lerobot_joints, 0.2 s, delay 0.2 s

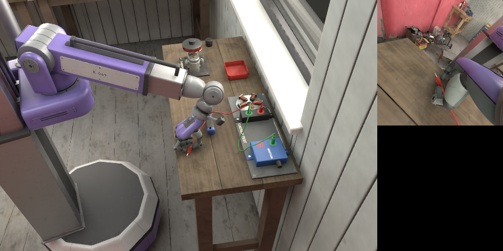R joints 31 76 88 -24 -105 152, 411 -328 0, 0 -14 -99, -100 1 0, 8, tips 17 29 104, 18 67 105, 6 36 86, -8 31 78, -18 32 70. Torso joints 630. Camera 175 -1084 950, 21 66 -72, 93 -36 -6
{"j1.pos": 31.4, "j2.pos": 76.5, "j3.pos": 88.2, "j4.pos": -24.5, "j5.pos": -105.2, "j6.pos": 151.8, "grip.pos": 8, "thumb_x.pos": 17.0, "thumb_y.pos": 28.8, "thumb_z.pos": 104.0, "index_x.pos": 17.6, "index_y.pos": 67.1, "index_z.pos": 105.3, "middle_x.pos": 6.1, "middle_y.pos": 36.2, "middle_z.pos": 86.5, "ring_x.pos": -8.3, "ring_y.pos": 31.1, "ring_z.pos": 78.0, "little_x.pos": -18.3, "little_y.pos": 32.3, "little_z.pos": 69.9, "t1.pos": 629.8}

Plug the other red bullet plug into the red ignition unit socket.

{"j1.pos": 31.3, "j2.pos": 76.2, "j3.pos": 89.2, "j4.pos": -24.4, "j5.pos": -104.9, "j6.pos": 151.9, "grip.pos": 3, "thumb_x.pos": 17.5, "thumb_y.pos": 32.8, "thumb_z.pos": 104.0, "index_x.pos": 18.1, "index_y.pos": 62.6, "index_z.pos": 104.3, "middle_x.pos": 6.0, "middle_y.pos": 36.4, "middle_z.pos": 86.8, "ring_x.pos": -8.6, "ring_y.pos": 30.8, "ring_z.pos": 76.9, "little_x.pos": -18.0, "little_y.pos": 32.5, "little_z.pos": 70.3, "t1.pos": 629.8}
